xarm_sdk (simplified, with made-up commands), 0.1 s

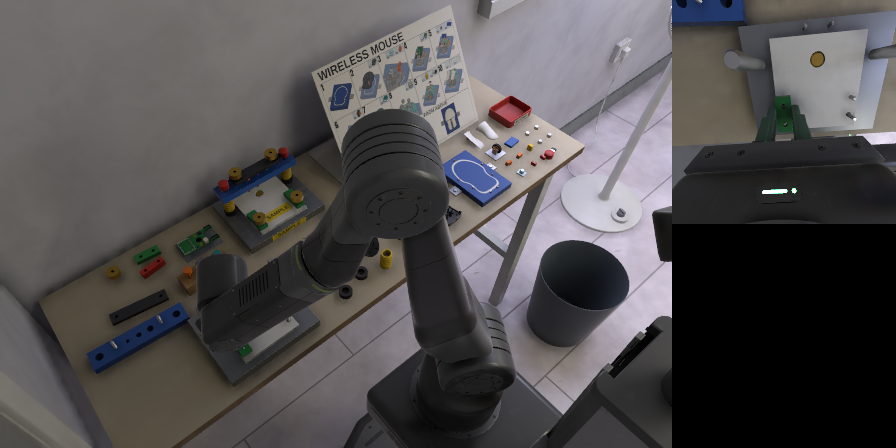R 362 270 51, 13 0 -99, 1 -100 0, 21. Base. Camera -125 396 945, 51 -38 -77, -62 -79 -2
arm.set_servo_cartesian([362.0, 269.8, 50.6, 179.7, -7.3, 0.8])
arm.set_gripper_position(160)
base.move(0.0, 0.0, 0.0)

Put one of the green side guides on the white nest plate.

arm.set_servo_cartesian([362.3, 270.7, 46.0, 179.8, -7.3, 0.8])
arm.set_gripper_position(0)
base.move(0.1, -0.1, 0.0)
